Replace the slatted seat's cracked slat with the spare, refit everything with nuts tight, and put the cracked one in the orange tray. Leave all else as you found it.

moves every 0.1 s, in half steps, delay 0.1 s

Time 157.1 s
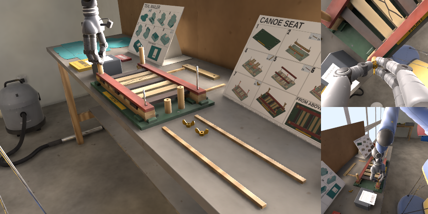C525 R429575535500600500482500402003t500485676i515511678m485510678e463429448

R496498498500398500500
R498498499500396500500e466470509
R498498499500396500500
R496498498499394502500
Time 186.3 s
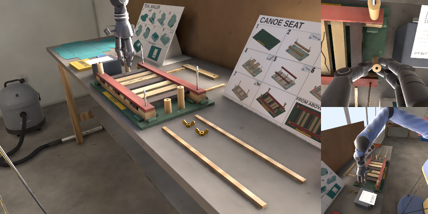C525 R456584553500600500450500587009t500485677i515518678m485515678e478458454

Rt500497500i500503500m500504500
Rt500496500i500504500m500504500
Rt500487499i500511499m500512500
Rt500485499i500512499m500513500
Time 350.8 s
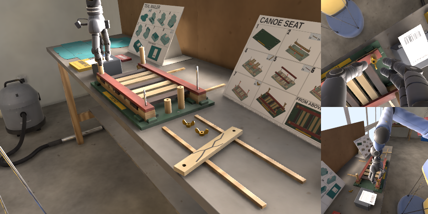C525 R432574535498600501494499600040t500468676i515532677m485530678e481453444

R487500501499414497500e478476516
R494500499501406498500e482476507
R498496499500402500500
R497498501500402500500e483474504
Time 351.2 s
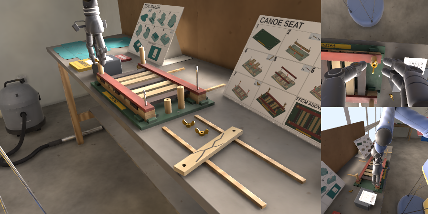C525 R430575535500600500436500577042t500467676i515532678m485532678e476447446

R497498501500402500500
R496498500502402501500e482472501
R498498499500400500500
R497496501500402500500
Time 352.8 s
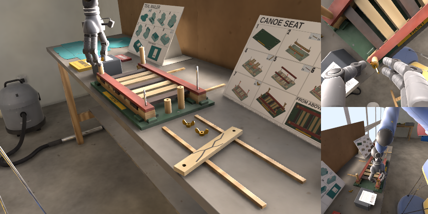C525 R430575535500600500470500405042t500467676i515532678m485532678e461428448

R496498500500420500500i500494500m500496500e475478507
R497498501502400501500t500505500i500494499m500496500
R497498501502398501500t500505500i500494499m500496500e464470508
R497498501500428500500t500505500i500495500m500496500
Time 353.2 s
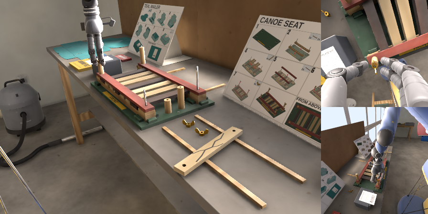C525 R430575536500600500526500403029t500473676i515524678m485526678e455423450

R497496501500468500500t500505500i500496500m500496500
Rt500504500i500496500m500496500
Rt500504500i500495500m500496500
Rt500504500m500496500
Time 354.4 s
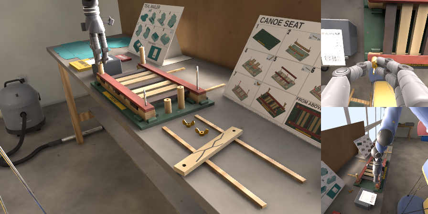C525 R430575536500600500547500412009t500482677i515514678m485512678e454421450

R498498499499574497500m500495500
R498498499498600499500t500503499i500497499m500498499e537534494
R497498501500606500500t500510496i500492497m500492496
R497498503501606498500t500517493i500487495m500487494
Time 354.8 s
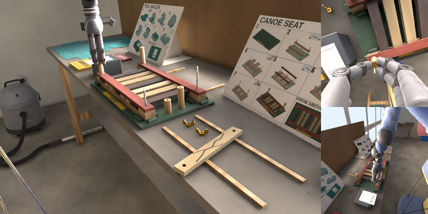C525 R430575535500600500496500400008t500482677i515513678m485512679e460427448

R497498503499606497500t500518492i500487495m500484493e534536497
R497498503498606499500m500483492
R497498503498606499500m500482492e529534499
R497498501500604500500
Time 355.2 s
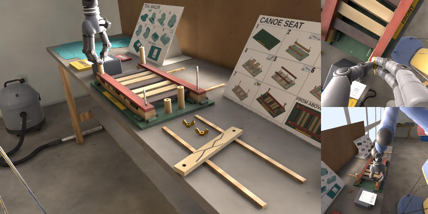C525 R430575535500600500427500431003t500485676i515509677m485512678e467434447

R497498503501604498500e527534498
R497498501498604499500
R497498503498602499500e522534501
R497498503498602499500
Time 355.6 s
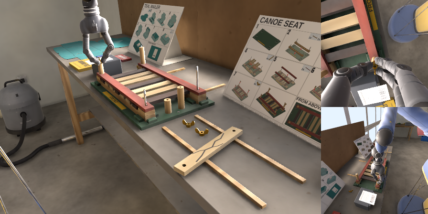C525 R430575535499600500400499499003t500485676i515508677m485512678e473441447

R497498503499600497500e520532500
R497498503499600497500
R497498503501600498500e520532500
R497498501500600500500
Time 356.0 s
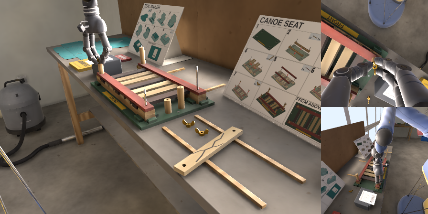C525 R430575535500600499425500566003t500484676i515508677m485512678e477448446

R499498502500600500500e518532499
R499498502498602499500
R497498501499600497500e514530502
R497498501499600497500
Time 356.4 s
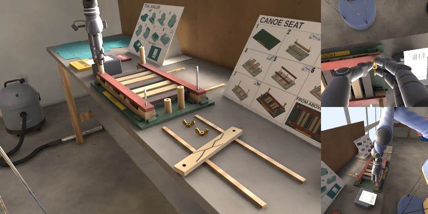C525 R430575536500600500479500598003t500485676i515508677m485512678e479452446

R498498499500600500500e515530500
R500498500500588500500
R498498499500554500500
hold
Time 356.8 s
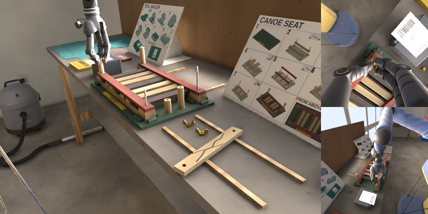C525 R430575536500600500550500586003t500485676i515508677m485512678e483459446

hold
Rt500515494i500492496m500484493
Rt500507497i500496498m500493497
Rt500499500i500501500m500501500
Rt500498500i500502500m500502500
Rt500497500i500503500m500503500
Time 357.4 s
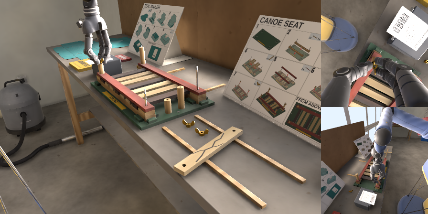C525 R430575535500600500554500584006t500483676i515509677m485513679e483459446

R497498501500492500500t500497500i500504500m500504500
R497498501500460500500t500491500i500512501m500511500
R497498501500424500500t500482500i500519501m500517500e488478502
R497498501500404500500t500486500i500517501
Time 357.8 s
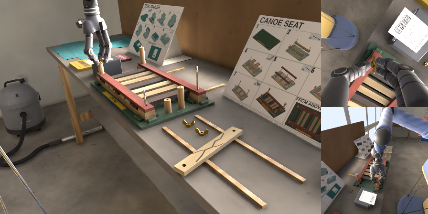C525 R430575535499600500544500590016t500478676i515514677m485518678e483459446

R497496501501400498500t500494500e484470502
R497498501500400500500t500501500i500505500
R498498499500400500500e485472500
R497498501502400501500t500501500i500501500
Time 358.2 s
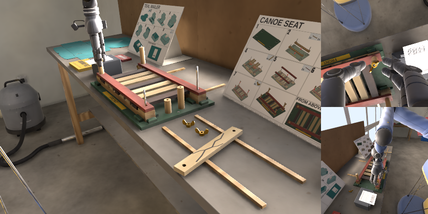C525 R430575536500600499466501594043t500466676i515531678m485532679e478451447

R497498501502398501500e483470499
R497498501500396500500
R497498501500396500500e479470504
R496498500500396500500
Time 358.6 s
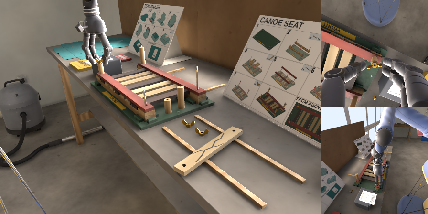C525 R430575536500600500411500546043t500466677i515532678m485532679e474444447

R498498499500398500500e480470502
R498498499500396500500
R498498499501396503500e477470503
R497498501501402503500
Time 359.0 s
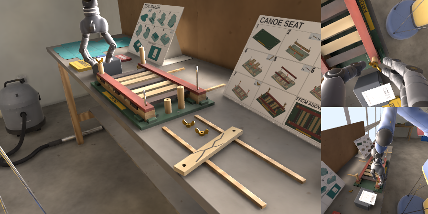C525 R430575535500600500404500473043t500466677i515532678m485532679e469437447

R497496501500438500500
R498498499501476498500
hold
hold
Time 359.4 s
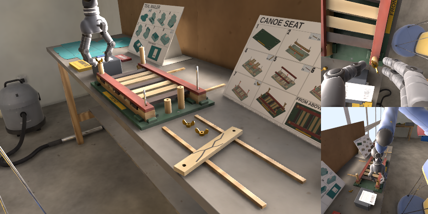C525 R430575535500600500420500440043t500466677i515532678m485532679e467434447

R497498501500458500500t500504500i500496500m500495499
R496498500500416500500t500505500m500494499e477476508
R496496500500396500500t500505500i500495500
R497496501500396500500t500505500i500495500m500495500e469468506
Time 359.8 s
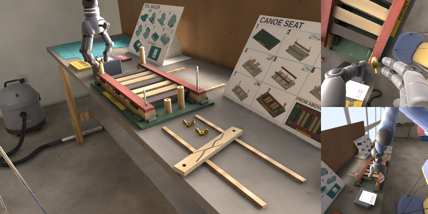C525 R430575535500600500448500414035t500470676i515528678m485528678e463430448

R497498501500430500500t500505500i500496500m500496500
R499498502500470500500t500505500i500495500m500496500
Rt500505500i500496500m500496500
Rt500505500i500496500m500496500
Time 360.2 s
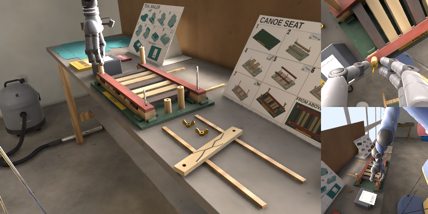C525 R430575536500600500487500401024t500476676i515523678m485523678e460427449

R498498499500500500500t500505500i500496500m500496500
Rt500505500i500496500m500496500
Rt500505500i500496500m500496500
Rt500505500i500495500m500496500
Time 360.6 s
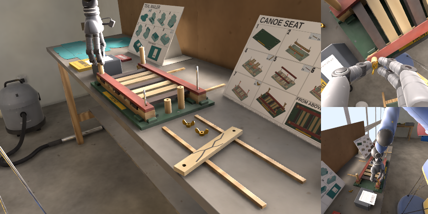C525 R430575535500600500488500401013t500482676i515518678m485519678e460427449

Rt500499500i500495500m500496500
Rt500499500i500501500m500496500
Ri500501500m500496501
R497498501500502500500m500496501
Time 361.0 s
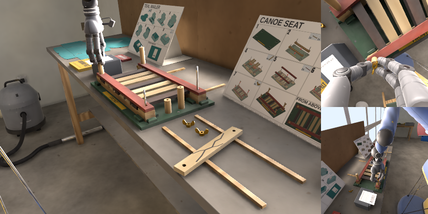C525 R430575535500600500487500401011t500482677i515517678m485514678e460427449

R497498501500534500500m500495500
R496498500500574500500t500502499i500498499m500498499e523526497
R497500501500598500500t500510496i500492497m500493496
R497500501498604499500t500516493i500487495m500488494
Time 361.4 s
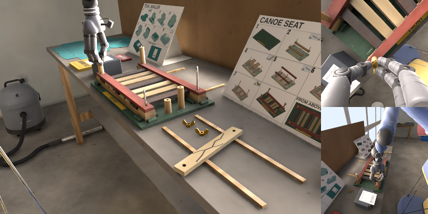C525 R430575535500600500455500411009t500483677i515517678m485512679e463429448

R497498501498606499500t500519492i500486495m500484493e529536499
R496498500499606497500i500490496m500484493
R495498502499604497500i500490496
R495498502498604499500e527536498
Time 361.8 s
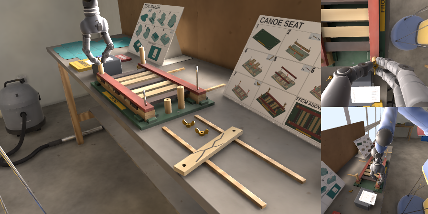C525 R430575535500600500403500475003t500486676i515512677m485511678e470438447

R497498501500606500500
R497496503501602498500e522532499
R497498503499602497500
R497498503498600499500e519532502
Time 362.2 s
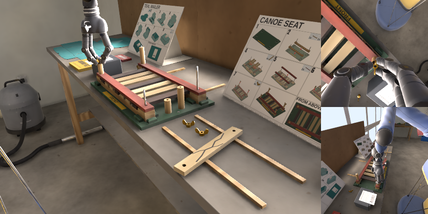C525 R430575535500600500412500548003t500485676i515512676m485511678e475445447

R497498503500600500500
R498498504500600500500e518532499
R498498504500600500500
R497498503498598499500
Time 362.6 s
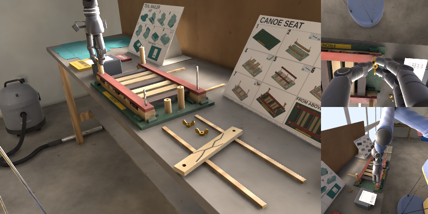C525 R430575535500600500465500594003t500485676i515512676m485511678e479451446

R497498503499600497500e514530502
R498498504499600497500
R498498504501602498500e513528499
R497498501500584500500
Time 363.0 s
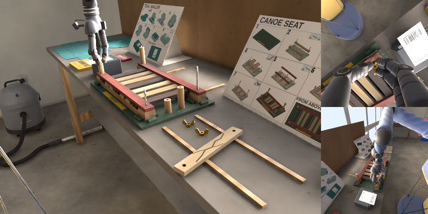C525 R430575535500600500527500596003t500485676i515512676m485511678e481456446

R497498501500544500500
hold
hold
Rt500514494i500492497m500487495
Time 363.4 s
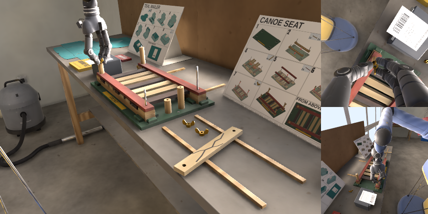C525 R430575535500600500554500584003t500485676i515512676m485511678e483459446

Rt500505498i500497499m500495498
Rt500499500i500501500m500501500
Rt500498500i500502500m500502500
Rt500497500i500503500m500503500
R497498501500494500500t500497500i500504500m500504500
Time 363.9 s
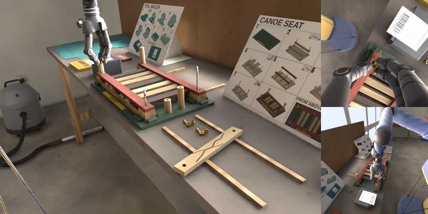C525 R430575536500600500553500585009t500482677i515514677m485513678e483459446

R497498501500460500500t500489500i500512501m500513500
R498498499500422500500t500482499i500516501m500518500e488478502
R498498499500402500500t500487500i500514501
R497498501500396500500t500495500e487470501
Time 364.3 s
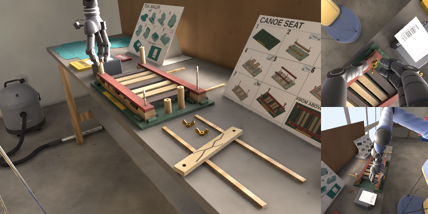C525 R430575535500600500510500600040t500466676i515528678m485529678e481455446

R497498501500398500500
R497498501500398500500e485472500
R497498501502398501500
R498498499502398501500e482472501
